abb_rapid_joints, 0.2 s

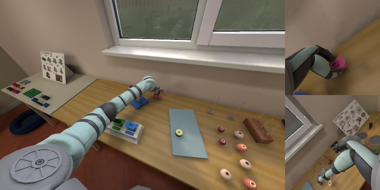R joints -9 48 69 140 -124 98 -111, 339 -406 343, 64 72 -29, 64 -70 -32, 81, tips 13 -10 103, 18 89 104, 3 90 105. L joints 58 36 -31 59 56 -68 54, 700 260 31, 2 -13 -99, -98 -18 0, 30, tips 12 -17 104, 18 -59 105, 4 -60 105. Torso joints 205. Base. Head 29 33. Camera 161 42 563, 62 41 -67, 48 -87 -9
T_ROB_R: MoveAbsJ [-9.0,48.2,69.4,140.4,-123.7,98.2,-110.9], vmax, fine, tool0;
T_ROB_R: g_MoveTo 80.6;
T_ROB_R: Set_thumb [12.6,-10.3,103.3];
T_ROB_R: Set_index [17.8,89.0,104.3];
T_ROB_R: Set_middle [3.4,89.6,105.3];
T_ROB_L: MoveAbsJ [58.5,35.6,-30.5,59.4,55.7,-68.1,54.5], vmax, fine, tool0;
T_ROB_L: g_MoveTo 29.8;
T_ROB_L: Set_thumb [12.4,-17.0,104.4];
T_ROB_L: Set_index [18.4,-59.0,105.4];
T_ROB_L: Set_middle [3.5,-59.9,105.3];
Set_torso [204.9];
Set_base [0.0,0.0,0.0];
Set_head [29.3,33.4];

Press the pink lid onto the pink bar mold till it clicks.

T_ROB_R: MoveAbsJ [-9.0,48.1,69.5,140.5,-123.7,98.2,-110.9], vmax, fine, tool0;
T_ROB_L: MoveAbsJ [54.2,39.8,-28.5,72.4,58.7,-76.1,60.8], vmax, fine, tool0;
T_ROB_L: g_MoveTo 14.9;
T_ROB_L: Set_thumb [14.8,-44.0,95.7];
T_ROB_L: Set_index [17.3,-40.2,99.4];
T_ROB_L: Set_middle [3.7,-49.9,102.2];
Set_base [0.0,0.1,0.0];
